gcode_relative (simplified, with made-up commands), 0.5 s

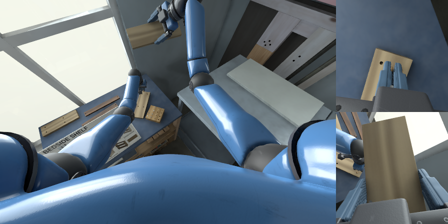R 713 40 1371, 25 71 -66, 76 28 59, 90. L 719 184 931, 26 -3 -96, -5 -100 2, 6. Base. Head -2 62. Camera 96 -3 1677, 47 -2 -88, -4 -100 0

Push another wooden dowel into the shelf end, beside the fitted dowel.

T1 G91 G1 X0.0 Y0.0 Z0.0 A0.0 B0.0 C0.0 S79.8
T2 G91 G1 X0.5 Y17.1 Z-13.3 A0.9 B0.3 C0.5 S0.0
